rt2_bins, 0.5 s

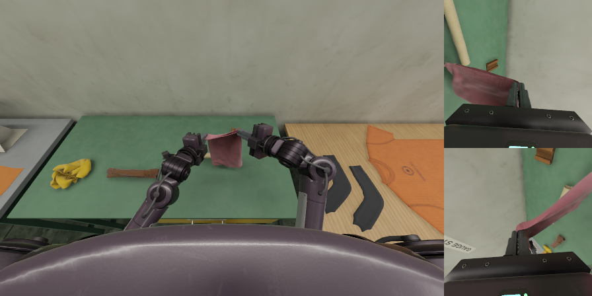R 490 -73 1203, 70 61 -38, -52 7 -85, 2. L 499 70 1167, 88 -31 -36, 40 5 92, 3. Base. Head 0 56. Camera 125 0 1643, 56 0 -83, 0 -100 0

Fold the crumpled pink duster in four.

0 128 127 130 128 125 127 250 122 131 155 157 115 139 254 128 128 128 128 128
